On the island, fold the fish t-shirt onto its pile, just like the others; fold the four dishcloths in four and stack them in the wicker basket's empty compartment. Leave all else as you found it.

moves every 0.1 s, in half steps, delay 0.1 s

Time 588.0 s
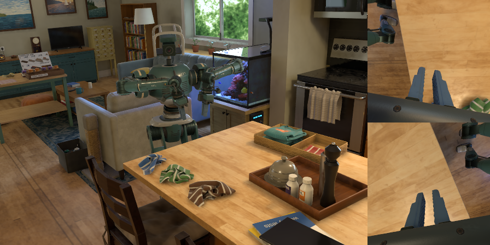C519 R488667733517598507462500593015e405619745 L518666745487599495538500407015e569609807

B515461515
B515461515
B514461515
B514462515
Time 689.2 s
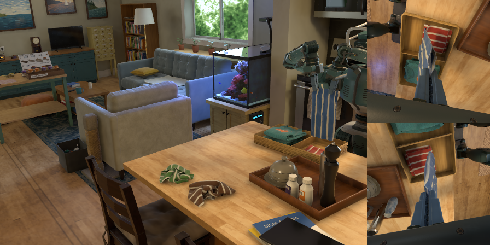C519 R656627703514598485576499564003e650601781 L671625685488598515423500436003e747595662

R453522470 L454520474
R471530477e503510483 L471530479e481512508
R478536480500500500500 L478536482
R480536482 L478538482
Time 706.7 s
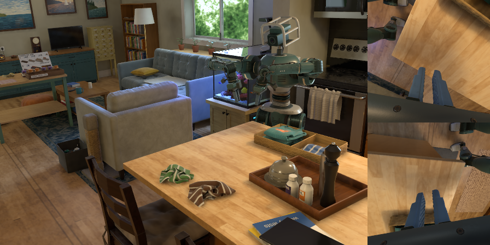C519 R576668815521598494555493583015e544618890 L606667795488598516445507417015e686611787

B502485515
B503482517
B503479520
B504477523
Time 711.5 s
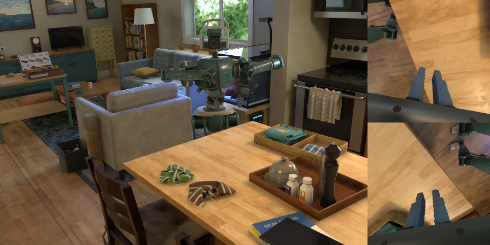C519 R540668780519598510483493598015e465618812 L575667786480598503517507402015e640611835

B513468517
B513467518
B514466519
B514465519
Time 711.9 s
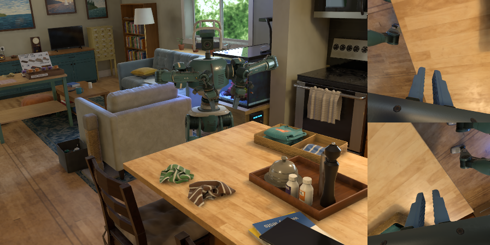C519 R534668772519598511478493597015e457618800 L568667780480598502522507403015e630611833

B514464519
B515464520
B516463520
B516462521
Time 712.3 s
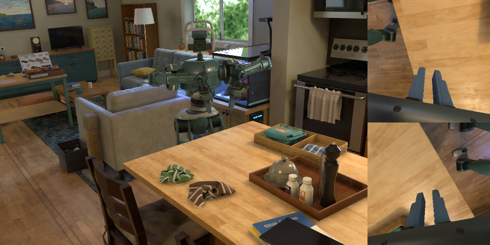C519 R527668763518598512472493596015e448618786 L560667773480598501528507404015e619611829

B515461521
B516461521
B516461521
B516461521
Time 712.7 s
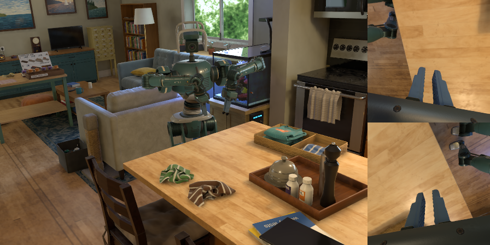C519 R520669753517598514466493594015e440618771 L552667765480598500535507406015e607611825

B516460522
B516461522
B516461521
B516461521
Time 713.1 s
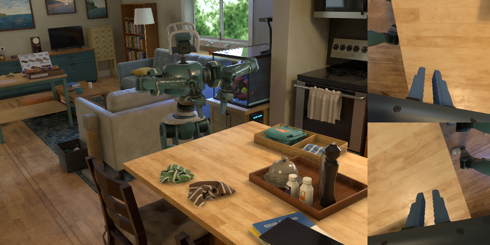C519 R514669742516598515460493591015e433618754 L545667756480598498541507409015e596611820

B516462521
B515463520
B515463519
B515464519
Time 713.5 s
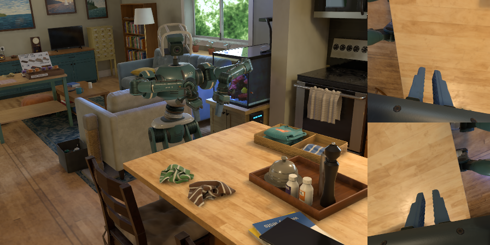C519 R508669731515598516454493589015e427618738 L539667747480598497546507412015e586611814

B514465520
B514465519
B514466518
B513468517
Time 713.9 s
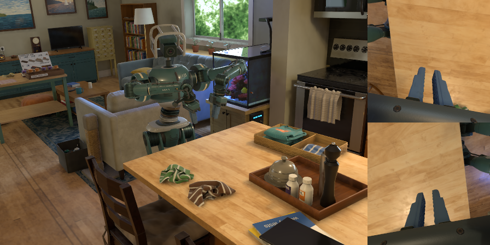C519 R504668721514598517449493586015e422618723 L534667739480598496551507415015e576611808

B512470517
B512471516
B511472515
B510473514
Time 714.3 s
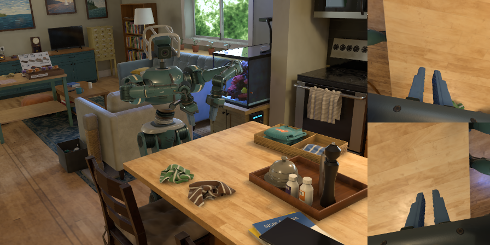C519 R501669712513598517445493583015e419618711 L530667731481598495556507417015e569611803

B510475513
B510477512
B509479512
B507481511
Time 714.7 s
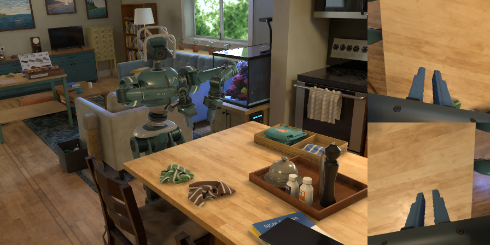C519 R499669704513598518442493581015e417618700 L527667725481598494559507419015e563611798

B506483509
B506485508
B506487507
B505489506
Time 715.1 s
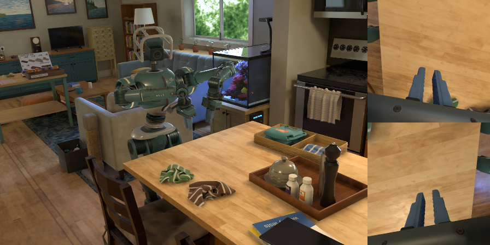C519 R498669700512598518439493579015e416618693 L525667721481598494561507421015e560611795

B503490505
B502492504
B502495503
hold
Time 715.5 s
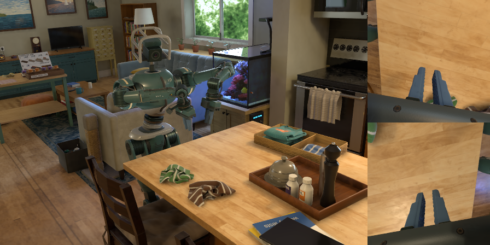C519 R497669698512598518438493578015e415618690 L524667719481598493562507422015e558611794

hold
hold
hold
hold
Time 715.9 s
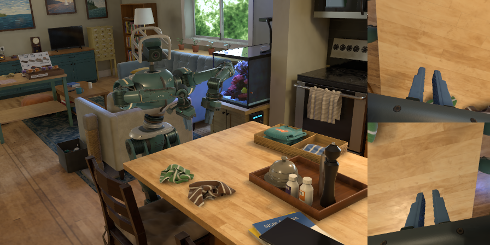C519 R497669698512598518438493578015e416618690 L524667719481598493562507422015e558611794

hold
hold
R497514472496502501515
R495528442492506502500
R494534430492508502500
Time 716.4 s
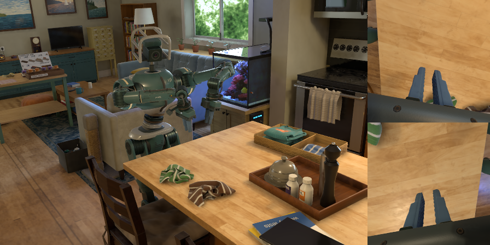C519 R496672691512598515440495580026e415620690 L524667719481598493562507422015e558611794

R495532432492506502500
R495532434490506502500
R495532434490506500500
R495532432490506500500e506510499
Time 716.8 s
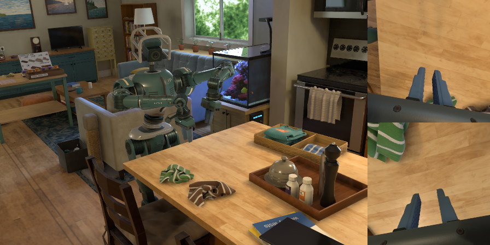C519 R495679676511599508444500583030e416623689 L524667719481598493562507422015e558611794

R493532432490508502500e510510500
R495532434490508502500e515512501
R495534434490506502500e515512503
R495540436490506500500
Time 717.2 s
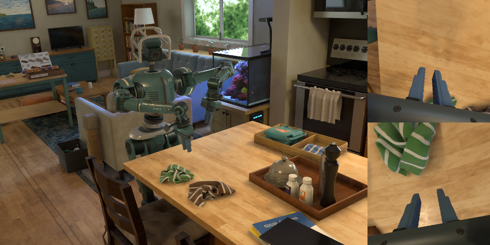C519 R494686661510600501448505585030e419626689 L524667719481598493562507422015e558611794

R498546439487508498500
R499550441486508501500
R497548445486508501500
R500530467
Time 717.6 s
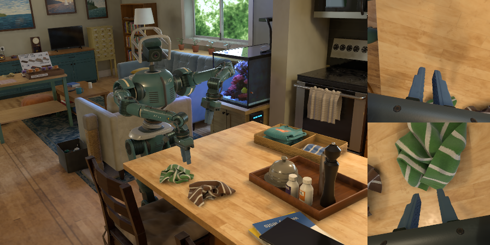C519 R493697648510599491453513587030e423632690 L524667719481598493562507422015e558611794

hold
hold
hold
hold
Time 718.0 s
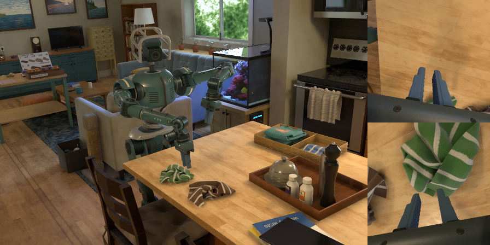C519 R493698647510599489453514587030e423632690 L524667719481598493562507422015e558611794

hold
R500504500500488502500
R502510500502476502500
R502512500505470503500
R500512500505470503500
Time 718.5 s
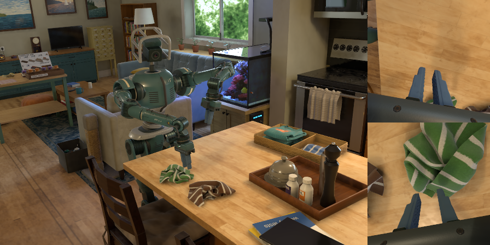C519 R493700647509599493441512580030e425634691 L524667719481598493562507422015e558611794

R500510500503470504500
R500512500502470502500
R502510500504470501500
R500512498503474504500
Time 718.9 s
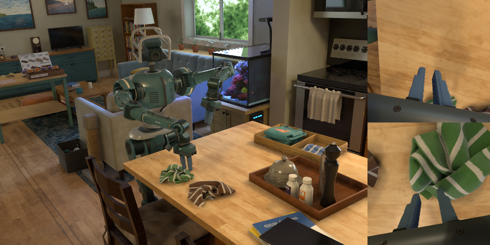C519 R493702647509600498424508564030e428637692 L524667719481598493562507422015e558611794

R500514500500484502500
R500516500
R500518498500500500500
R500518500
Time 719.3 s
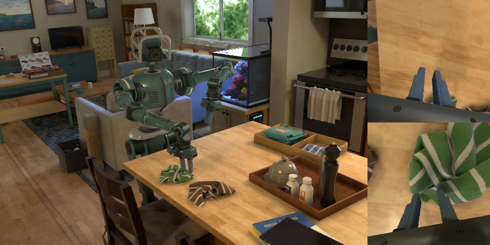C519 R493705647508600499419507559030e430639692 L524667719481598493562507422015e558611794

R500518500
R500516500
R500510500
R502504500
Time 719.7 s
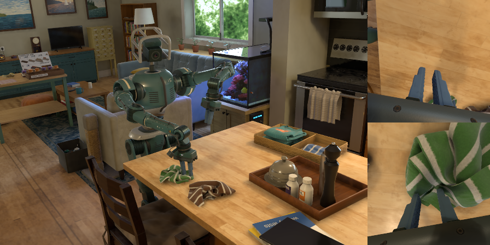C519 R493709647508600499419507559030e430641693 L524667719481598493562507422015e558611794

hold
hold
hold
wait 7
R500500502502488502505
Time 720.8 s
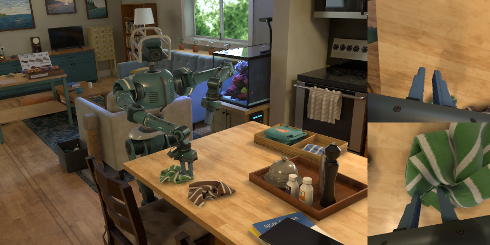C519 R493709647508600499419507559030e431641693 L524667719481598493562507422015e558611794

R503502504503476504500
R505502503503472506500
R502502502503472506500
R503502504503474506500
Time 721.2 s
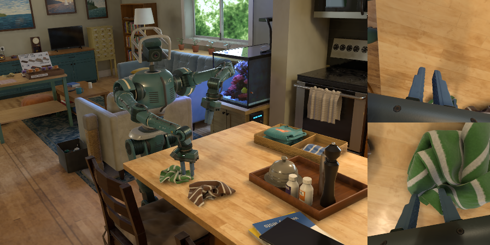C519 R494709647504600502409503542035e437642696 L524667719481598493562507422015e558611794

R503502504501476506500
R502504502501484504500
R502506500
R502506500
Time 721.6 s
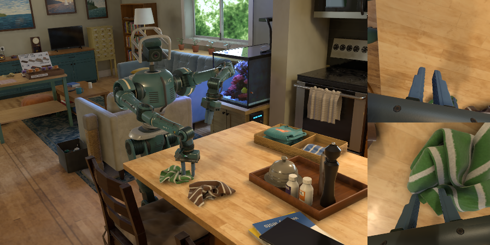C519 R494709648501600504405500531035e443643699 L524667719481598493562507422015e558611794

R500506498
hold
hold
R498504500500500502490
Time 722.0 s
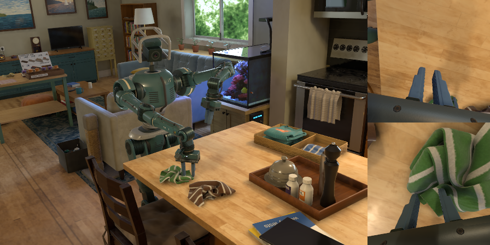C519 R494710648501600504405499531035e443643700 L524667719481598493562507422015e558611794

R496504501501500504490
R494502501500500502490
R494502501500500502490
R492502502500500500490
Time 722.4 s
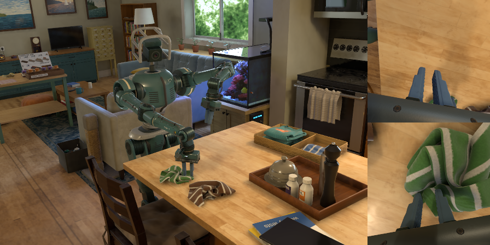C519 R493710648498600504405497531016e443643700 L524667719481598493562507422015e558611794

R494502503500500500492
R494500501500500500493
R496500501
R496500501500500500495
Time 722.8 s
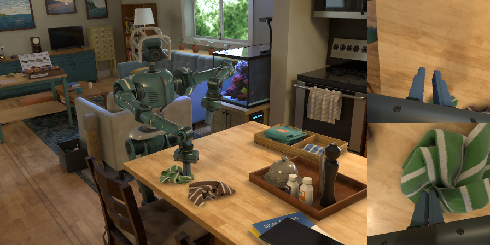C519 R492710648498600504405497530004e439643697 L524667719481598493562507422015e558611794

hold
hold
hold
R500494498
R500486498e500484498
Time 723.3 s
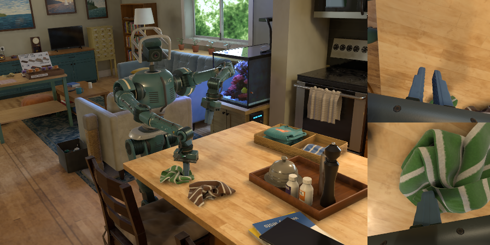C519 R492710648498600504405497530000e438642697 L524667719481598493562507422015e558611794

R500480500
R500482500
R500490500
hold
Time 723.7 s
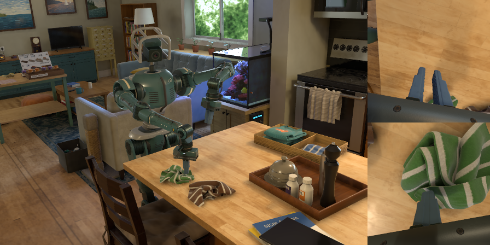C519 R492706648498600504405497530000e438639696 L524667719481598493562507422015e558611794

hold
R506500499496500501528
R513498495492500502500
R515498495490500502500
